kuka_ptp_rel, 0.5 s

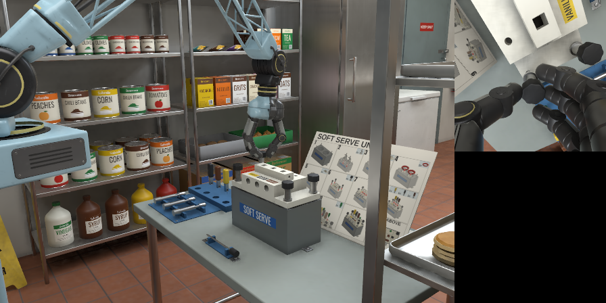R joints 22 48 20 91 -16 49 -135, 767 -95 226, -7 5 -100, -75 66 9, 25, tips 0 -22 176, 30 15 176, 0 27 179, -30 15 176. Torso joints 616. Base. Camera -203 -892 527, 69 68 -23, 70 -72 -3

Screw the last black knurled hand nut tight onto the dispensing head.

PTP_REL {A1 -0.57, A2 0.70, A3 -0.49, A4 -0.13, A5 -0.51, A6 -0.46, A7 0.55}
GRIP(10.7)
